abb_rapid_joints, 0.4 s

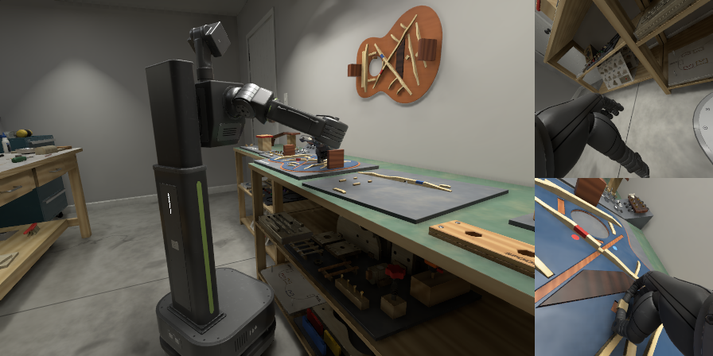R joints 40 60 -51 112 46 -62 35, 522 -252 805, 0 0 -100, 98 22 0, 4, tips 15 27 90, 15 51 91, 5 37 54, -9 35 48, -18 35 44. L joints 8 43 -112 78 135 69 -31, 128 289 436, 6 5 -100, -98 -21 -7, 81, tips 13 10 103, 18 -89 104, 3 -90 105, -11 -90 102, -24 -88 86. Torso joints 640. Base. Camera -663 -886 1035, 75 62 -22, 63 -77 -5
T_ROB_R: MoveAbsJ [40.4,59.6,-50.7,111.5,46.3,-61.5,34.9], vmax, fine, tool0;
T_ROB_R: g_MoveTo 4.3;
T_ROB_R: Set_thumb [15.2,27.3,90.0];
T_ROB_R: Set_index [15.3,51.1,91.2];
T_ROB_R: Set_middle [5.1,37.4,54.3];
T_ROB_R: Set_ring [-8.9,35.5,47.9];
T_ROB_R: Set_little [-18.1,34.7,43.7];
T_ROB_L: MoveAbsJ [7.7,43.3,-112.0,78.3,134.8,68.7,-31.2], vmax, fine, tool0;
T_ROB_L: g_MoveTo 80.6;
T_ROB_L: Set_thumb [12.7,10.4,103.3];
T_ROB_L: Set_index [17.7,-89.1,104.2];
T_ROB_L: Set_middle [3.4,-89.6,105.2];
T_ROB_L: Set_ring [-10.5,-90.1,102.1];
T_ROB_L: Set_little [-23.7,-87.9,85.7];
Set_torso [639.8];
Set_base [0.0,0.0,0.0];

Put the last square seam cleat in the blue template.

T_ROB_R: MoveAbsJ [39.7,59.5,-50.9,112.1,45.3,-61.4,35.8], vmax, fine, tool0;
T_ROB_R: g_MoveTo 0.6;
T_ROB_R: Set_thumb [15.5,30.9,88.8];
T_ROB_R: Set_index [15.2,47.7,89.7];
T_ROB_R: Set_middle [5.1,36.9,54.7];
T_ROB_R: Set_ring [-9.0,35.7,47.7];
T_ROB_R: Set_little [-17.6,33.9,44.2];
